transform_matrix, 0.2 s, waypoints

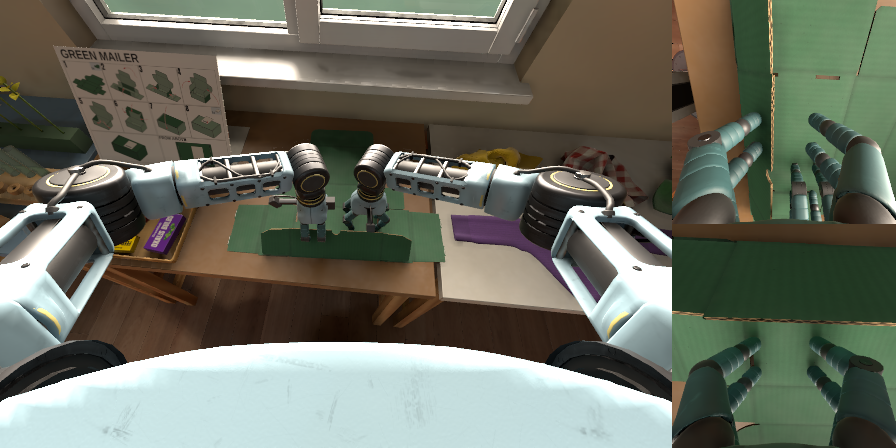R 468 -76 798, 0 0 -100, 1 100 0, 50, tips 19 -31 131, 19 34 131, -19 34 131, -19 -34 131. L 432 52 837, 0 0 -100, 100 -1 0, 48, tips 19 33 131, 19 -31 131, -19 -32 131, -19 33 131. Base. Head 0 62. Camera 116 0 1444, 47 0 -88, 0 -100 0
right matrix: -1.000 0.010 0.001 0.468 0.010 1.000 0.002 -0.076 -0.001 0.002 -1.000 0.798; gripper: 0.050; thumb: 0.019 -0.031 0.131; index: 0.019 0.034 0.131; middle: -0.019 0.034 0.131; ring: -0.019 -0.034 0.131
left matrix: 0.012 1.000 -0.001 0.432 1.000 -0.012 -0.002 0.052 -0.002 -0.001 -1.000 0.837; gripper: 0.048; thumb: 0.019 0.033 0.131; index: 0.019 -0.031 0.131; middle: -0.019 -0.032 0.131; ring: -0.019 0.033 0.131
base: 0.000 0.000 0.000
head: 0.002 1.082

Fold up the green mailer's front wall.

right matrix: -1.000 0.012 -0.004 0.467 0.012 1.000 0.009 -0.077 0.004 0.009 -1.000 0.791; gripper: 0.051; thumb: 0.019 -0.035 0.131; index: 0.019 0.033 0.131; middle: -0.019 0.033 0.131; ring: -0.019 -0.033 0.131
left matrix: 0.005 1.000 0.018 0.423 1.000 -0.005 -0.002 0.052 -0.002 0.018 -1.000 0.843; gripper: 0.045; index: 0.019 -0.029 0.130; middle: -0.019 -0.027 0.130
base: 0.000 -0.001 0.000
head: 0.000 1.081
